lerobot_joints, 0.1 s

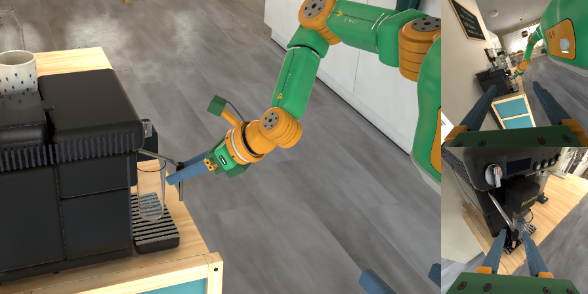R joints 77 84 -126 119 0 -67 -54, 350 -432 161, 57 -55 -61, -71 -71 -1, 36. L joints -13 54 11 116 -41 73 -89, 275 99 350, 5 -100 -7, -98 -3 -21, 80. Torso joints 861. Camera 625 465 773, -31 -80 -51, -94 35 4
{"right_j1.pos": 76.7, "right_j2.pos": 84.0, "right_j3.pos": -126.5, "right_j4.pos": 118.7, "right_j5.pos": -0.1, "right_j6.pos": -67.4, "right_j7.pos": -54.0, "right_grip.pos": 45, "left_j1.pos": -12.8, "left_j2.pos": 54.4, "left_j3.pos": 11.3, "left_j4.pos": 116.5, "left_j5.pos": -41.0, "left_j6.pos": 73.1, "left_j7.pos": -89.3, "left_grip.pos": 100, "t1.pos": 860.8}

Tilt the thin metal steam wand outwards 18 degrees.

{"right_j1.pos": 76.7, "right_j2.pos": 83.5, "right_j3.pos": -126.2, "right_j4.pos": 117.1, "right_j5.pos": 0.4, "right_j6.pos": -66.1, "right_j7.pos": -54.2, "right_grip.pos": 45, "left_j1.pos": -13.0, "left_j2.pos": 54.4, "left_j3.pos": 11.5, "left_j4.pos": 116.6, "left_j5.pos": -40.9, "left_j6.pos": 73.1, "left_j7.pos": -89.3, "left_grip.pos": 100, "t1.pos": 860.8}
